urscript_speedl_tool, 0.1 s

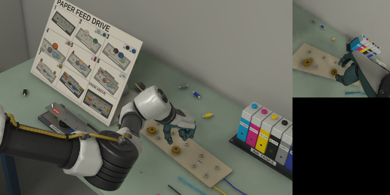R 137 972 1007, 2 100 1, 86 -2 51, 31, tips 15 24 124, 24 69 125, 6 70 125, -10 40 66, -22 39 60. Base. Camera 1042, 3 63 78, 100 -5 0

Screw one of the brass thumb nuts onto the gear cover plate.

speedl(in_tool([0.008, -0.001, 0.009, 0.00, 0.00, 0.00]), a=5)
rq_move(175)
set_thumb([0.000, 0.000, 0.000])
set_index([0.000, 0.000, 0.000])
set_middle([0.000, 0.000, 0.000])
set_ring([0.000, 0.000, 0.000])
set_little([0.000, 0.000, 0.000])
set_base([0.000, 0.000, 0.00])
